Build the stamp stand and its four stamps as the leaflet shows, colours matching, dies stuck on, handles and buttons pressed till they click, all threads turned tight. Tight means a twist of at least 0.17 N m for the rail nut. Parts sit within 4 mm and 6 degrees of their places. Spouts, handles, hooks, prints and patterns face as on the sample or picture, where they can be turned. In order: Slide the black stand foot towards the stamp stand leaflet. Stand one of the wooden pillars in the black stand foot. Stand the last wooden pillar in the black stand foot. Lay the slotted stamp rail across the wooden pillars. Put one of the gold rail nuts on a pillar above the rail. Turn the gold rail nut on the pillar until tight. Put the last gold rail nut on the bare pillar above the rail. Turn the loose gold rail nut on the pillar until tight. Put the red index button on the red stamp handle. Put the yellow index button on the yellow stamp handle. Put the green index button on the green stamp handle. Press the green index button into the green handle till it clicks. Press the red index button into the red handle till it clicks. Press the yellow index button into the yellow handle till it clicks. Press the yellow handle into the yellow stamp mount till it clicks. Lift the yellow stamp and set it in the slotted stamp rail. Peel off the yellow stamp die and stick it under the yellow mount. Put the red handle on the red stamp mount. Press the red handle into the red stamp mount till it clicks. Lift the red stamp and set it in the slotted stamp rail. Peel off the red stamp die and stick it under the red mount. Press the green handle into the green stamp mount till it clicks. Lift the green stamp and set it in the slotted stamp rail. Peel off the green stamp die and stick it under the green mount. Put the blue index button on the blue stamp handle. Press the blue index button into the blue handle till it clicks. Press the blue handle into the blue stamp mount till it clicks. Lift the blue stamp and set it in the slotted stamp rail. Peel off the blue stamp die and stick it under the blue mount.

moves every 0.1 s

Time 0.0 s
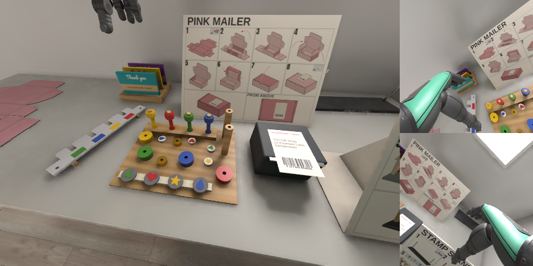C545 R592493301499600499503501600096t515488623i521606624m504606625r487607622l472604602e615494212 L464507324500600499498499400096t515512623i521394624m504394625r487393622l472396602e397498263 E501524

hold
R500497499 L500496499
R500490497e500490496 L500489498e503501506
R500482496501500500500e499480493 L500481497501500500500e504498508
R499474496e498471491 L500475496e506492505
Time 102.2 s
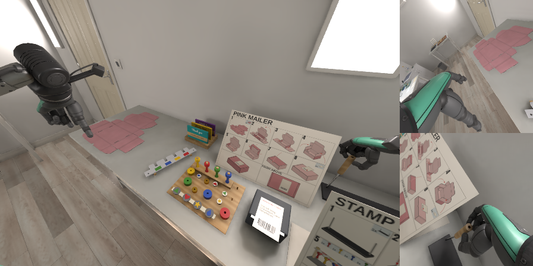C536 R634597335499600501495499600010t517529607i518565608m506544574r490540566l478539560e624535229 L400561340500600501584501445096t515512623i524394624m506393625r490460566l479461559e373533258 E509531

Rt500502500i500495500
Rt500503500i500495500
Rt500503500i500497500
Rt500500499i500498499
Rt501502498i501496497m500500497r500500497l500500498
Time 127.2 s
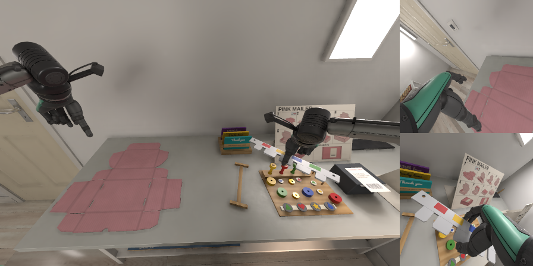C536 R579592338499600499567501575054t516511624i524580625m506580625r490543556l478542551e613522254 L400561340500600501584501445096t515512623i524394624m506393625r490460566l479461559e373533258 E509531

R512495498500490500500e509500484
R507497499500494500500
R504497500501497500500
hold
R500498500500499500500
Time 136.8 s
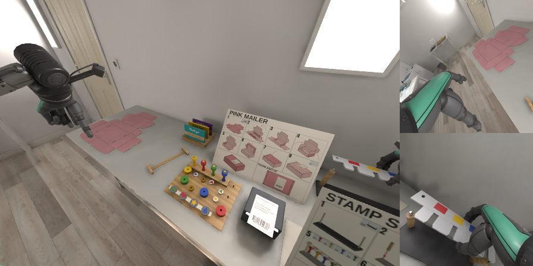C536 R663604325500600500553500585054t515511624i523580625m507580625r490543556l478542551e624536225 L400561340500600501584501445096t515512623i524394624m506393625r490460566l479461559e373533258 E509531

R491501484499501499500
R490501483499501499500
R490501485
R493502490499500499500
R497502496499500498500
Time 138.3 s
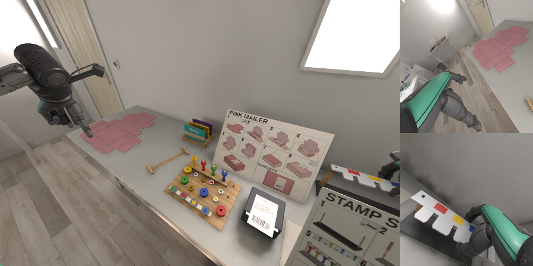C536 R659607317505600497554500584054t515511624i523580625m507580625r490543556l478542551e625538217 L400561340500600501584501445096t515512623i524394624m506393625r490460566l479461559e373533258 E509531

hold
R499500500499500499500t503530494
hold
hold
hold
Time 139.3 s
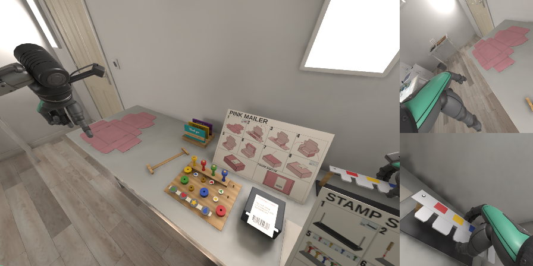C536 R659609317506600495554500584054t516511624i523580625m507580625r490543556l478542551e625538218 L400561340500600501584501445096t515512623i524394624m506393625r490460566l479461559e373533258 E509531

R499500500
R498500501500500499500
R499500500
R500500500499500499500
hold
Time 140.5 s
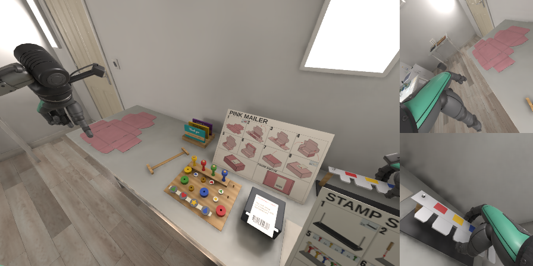C536 R659610317506600496554500584054t516511624i523580625m507580625r490543556l478542551e625539219 L400561340500600501584501445096t515512623i524394624m506393625r490460566l479461559e373533258 E509531

R501501500501499502500
R500501500501499502500
R500501499501500502500
hold
hold
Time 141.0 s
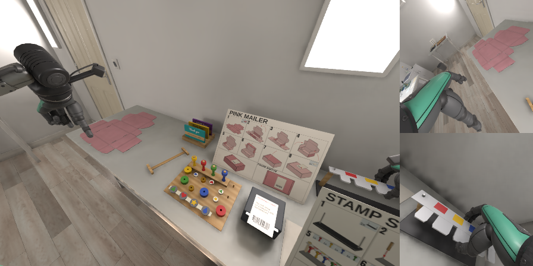C536 R659611317503600497554501584054t516511624i523580625m507580625r490543556l478542551e625539218 L400561340500600501584501445096t515512623i524394624m506393625r490460566l479461559e373533258 E509531

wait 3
R500500500501500501500
hold
R501501499501500501500
R501500500501500501500
hold
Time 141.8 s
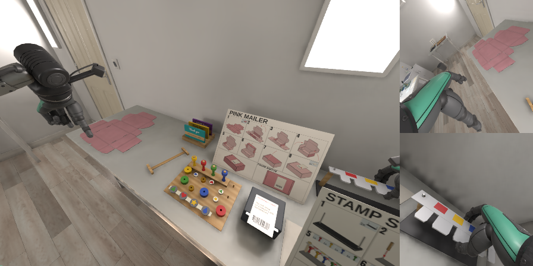C536 R659612317502600499554500584054t516511624i523580625m507580625r490543556l478542551e625539218 L400561340500600501584501445096t515512623i524394624m506393625r490460566l479461559e373533258 E509531

R499499500
R498500500
R498500500500501501500
hold
R500500499501500501500
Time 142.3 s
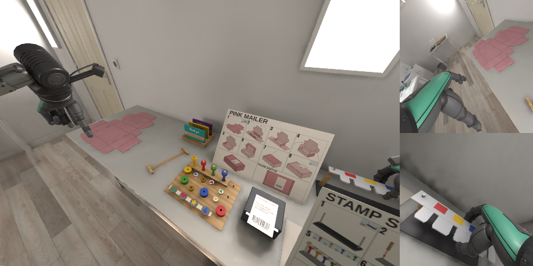C536 R659612317501600499554501584054t515511624i523580625m507580625r490543556l478542551e625539218 L400561340500600501584501445096t515512623i524394624m506393625r490460566l479461559e373533258 E509531

R500501499
R500501500
R500500500
hold
hold
R500499500
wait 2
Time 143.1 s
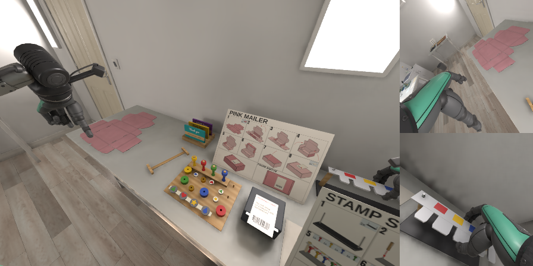C536 R659613317500600500554500584054t515511624i523580625m507580625r490543556l478542551e625539218 L400561340500600501584501445096t515512623i524394624m506393625r490460566l479461559e373533258 E509531

R500500500t502523497i500488499m499489498
Rt501508500i500496500m500496500
Rt500499500i500501500m500501500
R500499499t500499500i499501500m500501500
Rt500499500i499502500m500502500
Rt500499500i500502500m500502500
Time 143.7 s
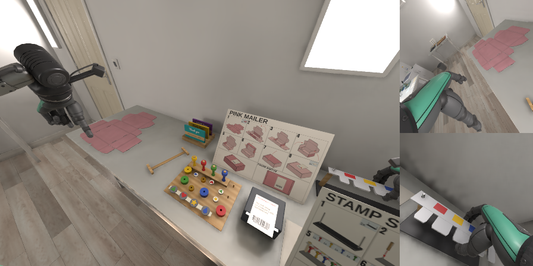C536 R659613317500600500554500584059t515508625i523582625m507583626r490543556l478542551e625539218 L400561340500600501584501445096t515512623i524394624m506393625r490460566l479461559e373533258 E509531

Rt500495500i500505500m500505500r500499501l500499501
Rt500493500i500509500m500508500r500500503l500500503
Rt500495500i500507500r500499504l501498505
Rr500497504l500499503
Rr500498505l501498504
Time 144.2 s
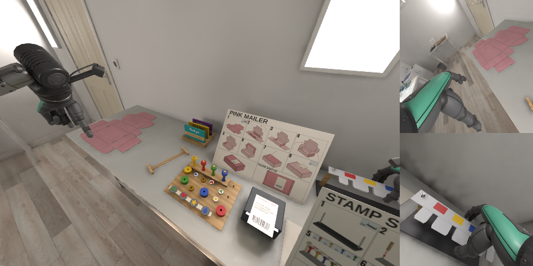C536 R659613317500600500554500584074t515502625i523591625m507591626r490540561l478540555e625539218 L400561340500600501584501445096t515512623i524394624m506393625r490460566l479461559e373533258 E509531

Ri501500500r500500504
Rr500501503l501499503
Rt500501500r500500502
Rl500500501
Rr500499501
Rr500500501
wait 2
R500494500
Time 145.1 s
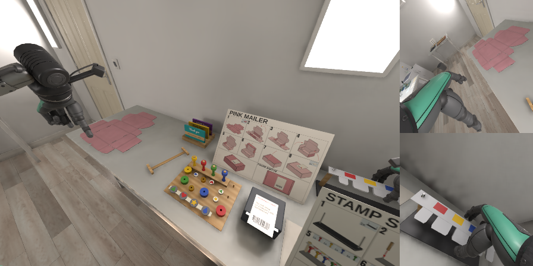C536 R659613317500600499554500584073t515503625i524591626m507591626r490540566l479539559e625539218 L400561340500600501584501445096t515512623i524394624m506393625r490460566l479461559e373533258 E509531

R500486500
R500477500
R500472500
R500476500
R500484499
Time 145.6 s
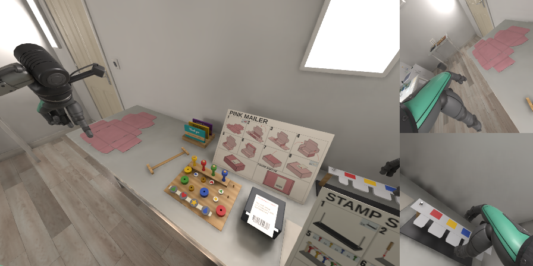C536 R659602317500600500554500584073t515503625i524591626m507591626r490540566l479539559e625538216 L400561340500600501584501445096t515512623i524394624m506393625r490460566l479461559e373533258 E509531

R500492500
hold
hold
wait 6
Rt499500500i499501500m500499499
Rt500496500i498505500m499486496
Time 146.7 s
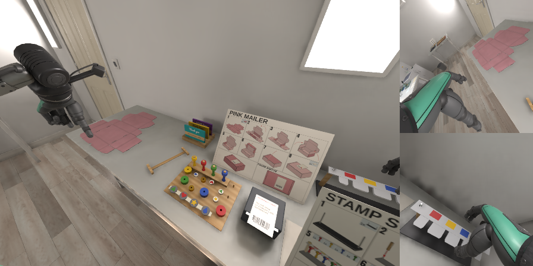C536 R659601317500600500554500584073t515502625i523592626m507590625r490540566l479539559e625538216 L400561340500600501584501445096t515512623i524394624m506393625r490460566l479461559e373533258 E509531

Rt500491500i495510500m498464481
Rt500488499i493512499m499459463
Rt500490498i494508498m501471459
hold
hold
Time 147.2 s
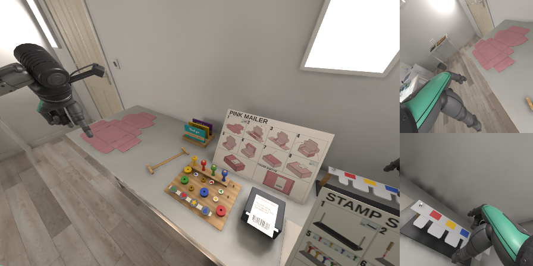C536 R659601317500600500554500584070t515489623i516603625m506544579r490540566l479539559e625538216 L400561340500600501584501445096t515512623i524394624m506393625r490460566l479461559e373533258 E509531

Rm500499494
Rm500500496
hold
hold
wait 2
R497495501500501499500t500509502i499497501
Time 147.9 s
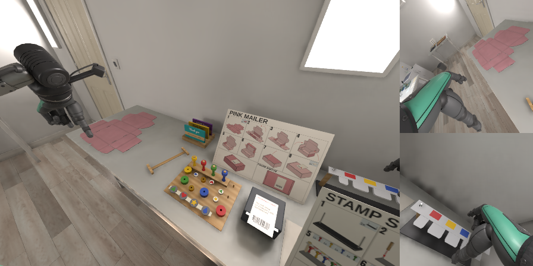C536 R659601317500600499554500584070t515488623i516603625m506543575r490540566l479539559e625538216 L400561340500600501584501445096t515512623i524394624m506393625r490460566l479461559e373533258 E509531

R491488502500502499500t500514502i499492501
R483477504500504499500t500516501i500488500
R475468506500506500500t500512500i500490500
R467465508500507500500t500511500i500491500
R462468508500506500500t500512500i500489500
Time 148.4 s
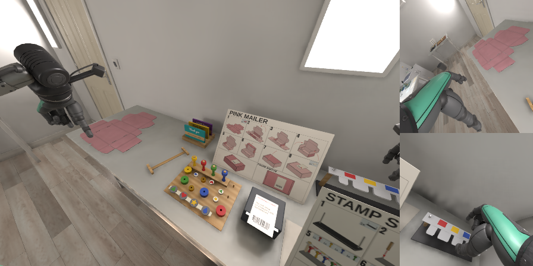C536 R647587320501600500562499579040t515510625i515586626m506543575r490540566l479539559e625537215 L400561340500600501584501445096t515512623i524394624m506393625r490460566l479461559e373533258 E509531

R458475509500504500500t500513500i500490500
R454481510499502500500t500510500i500490500
R450489511499500500500t500499500i500496500e499490516 Le500501500
R448495511t501512497i502484497m500500498r500500499l500500499e499490517
R446498511500498500500t500500499i500497500m500500499r499500500l500500501e497490520
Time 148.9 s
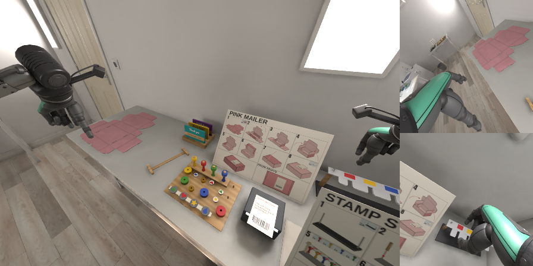C536 R622580326502600500564499577017t516524623i516569624m506543574r490540565l478539559e625534222 L400562340500600500584501445096t515512623i524394624m506393625r490460566l479461559e373534258 E509531

R445501511499497501500t500502500i500498500l500500501e496490523
R446500511500496501500t501517496i502483495m500500499r500500499l501501499e495487525
R446501510500496501500t500499501i499500500m500500501r501500500l501500500
R445503509500496500500t500507499i500494499m500500501
R445505507500495500500t499491502i498510502r500500501l500500501
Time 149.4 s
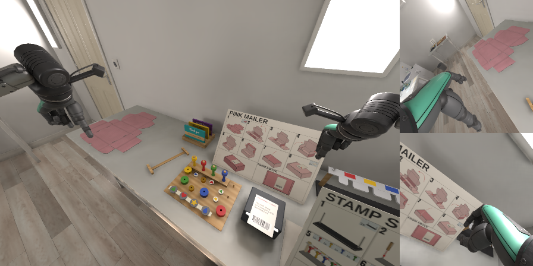C536 R593581331502600500558499581009t515530623i516564624m506543574r491540566l479539559e622528235 L400561340500600501584501445096t515512623i524394624m506393625r490460566l479461559e373534258 E509531

R445508506500493501500i499506501
R446509505500492501500e487491530
R446512503499492500500
R446512502500491500500
R445514502500491501500
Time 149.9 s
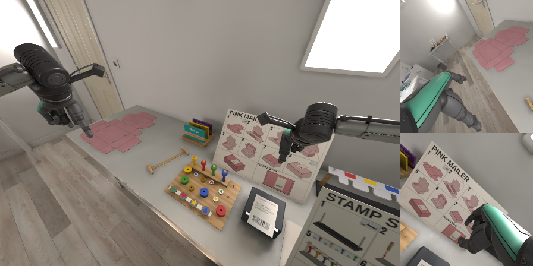C536 R565586333502600500546499589018t515523624i515570625m506543574r490540566l479539560e615524251 L400561340500600501584501445096t515512623i524394624m506393625r490460566l479461559e373534258 E509531

R446514502500491501500e479496532
R447513502500491501500 Le501498499
R447513502500490500500
R446512502500490500500
R446515501500491501500
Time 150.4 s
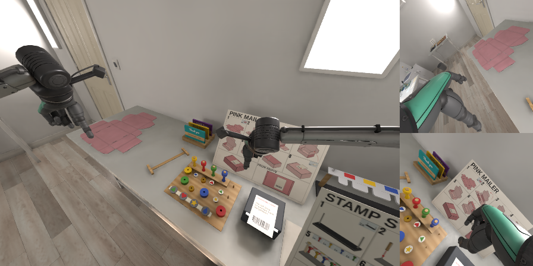C536 R536594335502600500530500595018t515523624i515570625m506543574r490540566l479539560e602524269 L400562340500600501584501445096t515512623i524394624m506393625r490460566l479461559e373534258 E509531

R446513502500491501500
R446513502500491501500e465504527
R446513502500491500500
R446513502501491500500
R447513502501491501500
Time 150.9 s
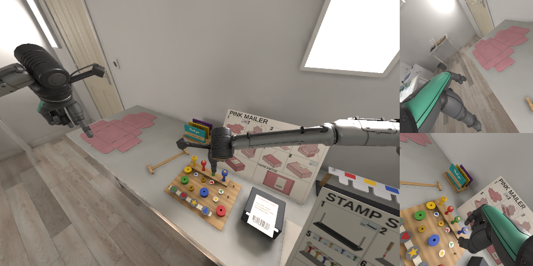C536 R508601336502600500514500599018t515523624i515570625m506543574r490540566l479539560e583527283 L400561340500600501584501445096t515512623i524394624m506393625r490460566l479461559e373534258 E509531

R449515501500491501500e461511517
R456519501500492500500e465510513
R465525501500494500500
R477530501501496501500
R487536500501497501500
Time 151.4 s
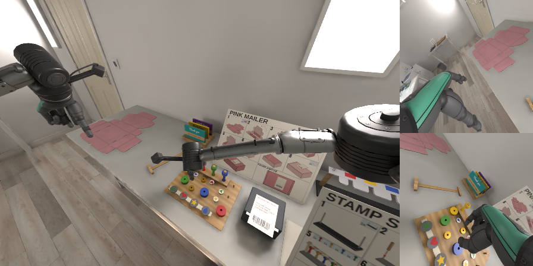C536 R489614337502600500503500600018t515523624i515570625m506543574r490540566l479539560e566535289 L400561340500600501584501445096t515512623i524394624m506393625r490460566l479461559e373534258 E509531

R495538500e489520502
R499537500e491518501
R500528500
R500517500
R500507500500500500500
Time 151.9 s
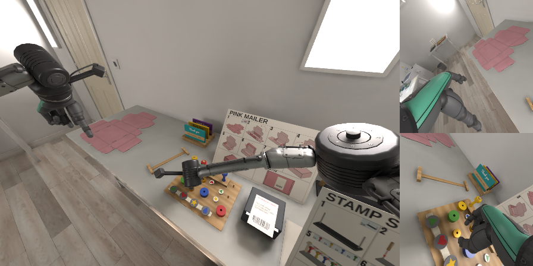C536 R488628337501600501502499600018t515523624i515570625m506543574r490540566l479539560e562543290 L400561340500600501584501445096t515512623i524394624m506393625r490460566l479461559e373534258 E509531

hold
hold
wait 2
R501506500
R500513500
R500518500
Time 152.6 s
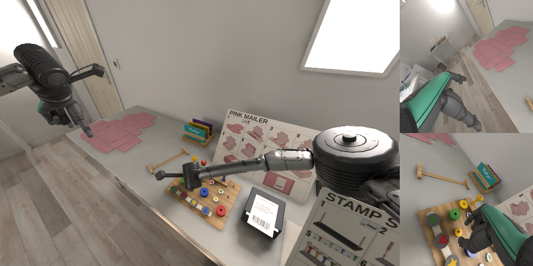C536 R488631337502600500502500600018t515523624i515570625m506543574r490540566l479539560e561546290 L400561340500600501584501445096t515512623i524394624m506393625r490460566l479461559e373534258 E509531

R499517500500501500500
R499514500e501516497
R500510500e502515497
R501505500e502509498
hold
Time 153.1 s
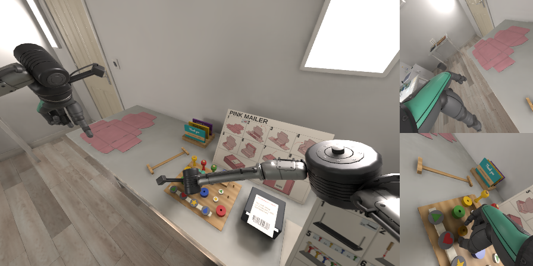C536 R488637337501600500503500600018t515523624i515570625m506543574r490540566l479539560e561552289 L400561340500600501584501445096t515512623i524394624m506393625r490460566l479461559e373534258 E509531

hold
R500502500499500500500
hold
hold
R501501499i500502500
R501500499i500502501
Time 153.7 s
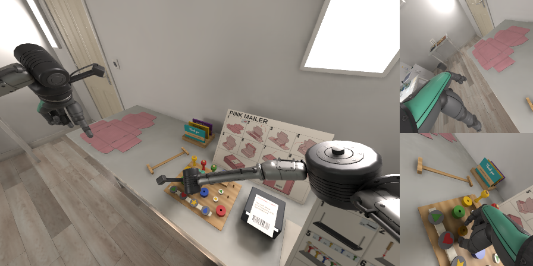C536 R488637337501600500503500600019t515523624i515570625m506543574r490540566l479539560e561552289 L400561340500600501584501445096t515512623i524394624m506393625r490460566l479461559e373534258 E509531

hold
R500499500
hold
Ri499501500
Rt500503500i499496500
Rt500505500i500493500
hold
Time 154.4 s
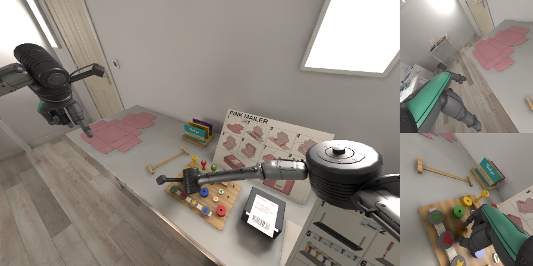C536 R488637337501600500503500600014t515526624i515568626m506543574r490540566l479539560e561552289 L400561340500600501584501445096t515512623i524394624m506393625r490460566l479461559e373534258 E509531

Rt500504500i501492499
Rt500504500i501492499
Rt500501500i500497499
Rt500504499i500495499r500500499l500500499
Rt501508497i501491497m500500497r500500497l500500498
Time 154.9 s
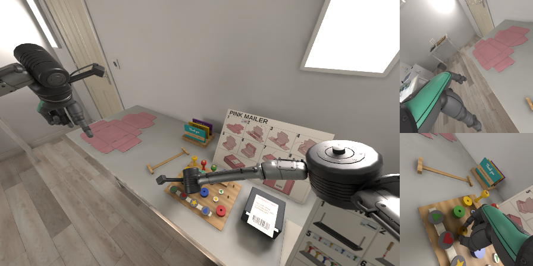C536 R488637337501600500503500600010t515528624i515563626m506543574r490540566l479539559e561552289 L400561340500600501584501445096t515512623i524394624m506393625r490460566l479461559e373534258 E509531

Rt501512497i502488497l501500497
Rm500500497r500500497
Rm500500497r500500497l501501497
R500500500m500500497r500500497
Rm500500497r500500497l500500498
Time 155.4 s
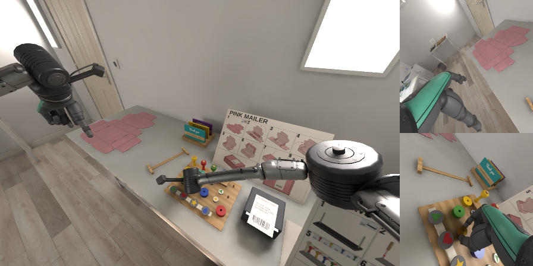C536 R488637337501600500503500600009t515528624i516562626m506544569r490540561l479540555e561552289 L400561340500600501584501445096t515512623i524394624m506393625r490460566l479461559e373534258 E509531

R500499500m500500497r500500497l500500498
R500494500
R500486500t502512497m500500497r500501498l500501498
R501473500
R501462499m500500497r499501498l500501498e509478502
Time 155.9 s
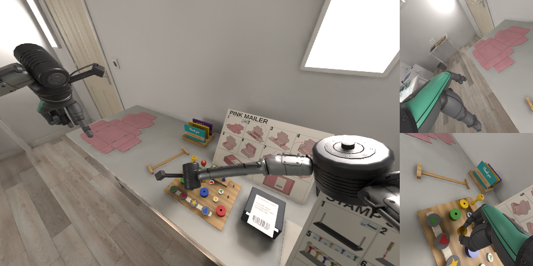C536 R488629337501600500503500600009t515529624i516562626m506544565r490541558l479541552e563549289 L400561340500600501584501445096t515512623i524394624m506393625r490460566l479461559e373534258 E509531

R503458499e510475501
R507460499e514477499
R515464499500501500500m500501499r500502499e519479497
R524470497500503500500e526482494
R536477496500504500500e533485490
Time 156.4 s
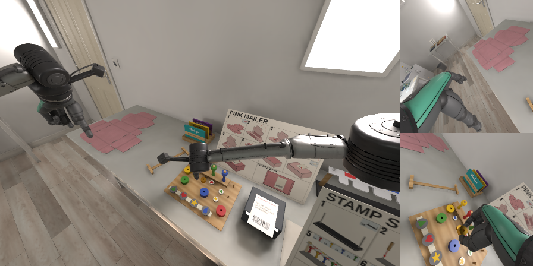C536 R496611336501600500505500600010t515529624i516562626m506545563r490543556l478541551e572538288 L400561340500600501584500445096t515512623i524394624m506393625r490460566l479461559e373534258 E509531

R545483496500505500500e538486486
R552487495500505500500e541489482
R554489494500506500500e542491478
R554490494499506499500e541493475
R554490494499506499500e539493472
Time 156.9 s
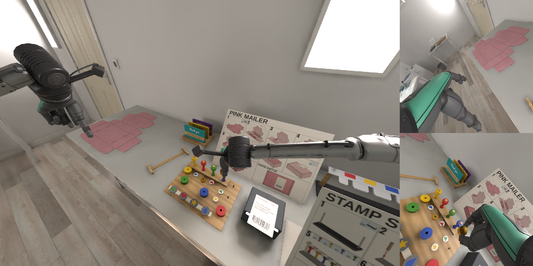C536 R523604333501600500515500599010t515529624i516562626m506545563r490543556l478541551e593532278 L400561340500600501584501445096t515512623i524394624m506393625r490460566l479461559e373534258 E509531

R554490494500505500500e538494468
R554490494500505500500e535495466
R554490494500506499500e534496463
R554490495500506499500e529499463
R554489495500506500500e526499461
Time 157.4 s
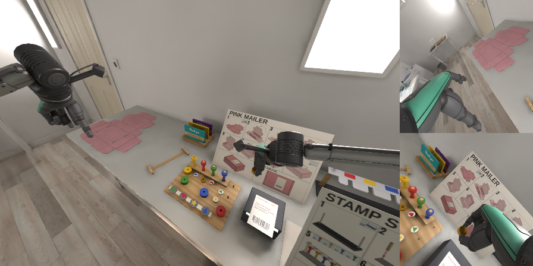C536 R551599330501600500525499597010t515529624i516562626m506545563r490543556l478541551e611530259 L400561340500600501584501445096t515512623i524394624m506393625r490460566l479461559e373534258 E509531

R554490494499506500500e524501460
R554490494500506500500e522503460 Le501499500
R554490495500506499500e517504461
R555489495500506499500
R555493494500507500500
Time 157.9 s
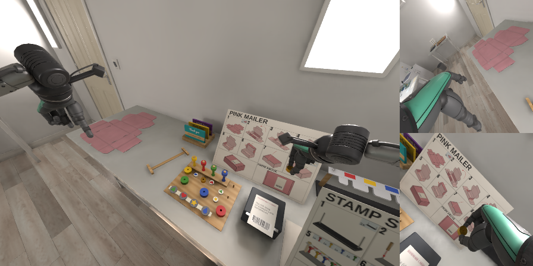C536 R580594327501600500536500593010t515529624i516562626m506545563r490543556l478541551e622532238 L400561340500600501583501445096t515512623i524394624m506393625r490460566l479461559e373533258 E509531

R555494495500508500500
R551495496500508499500
R532497497500505499500
R512499499
hold
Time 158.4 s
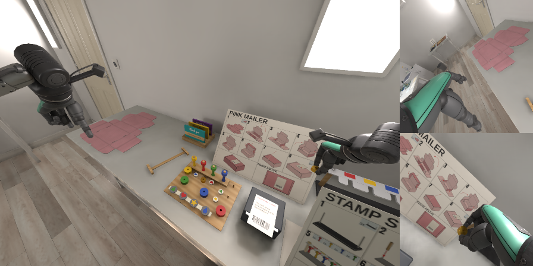C536 R597593325501600500544500590010t515529624i516562626m506545563r490543556l478541551e624535226 L400561340500600501584501445096t515512623i524394624m506393625r490460566l479461559e373533258 E509531

hold
hold
hold
R523500498500504500500
R545499496500508500500
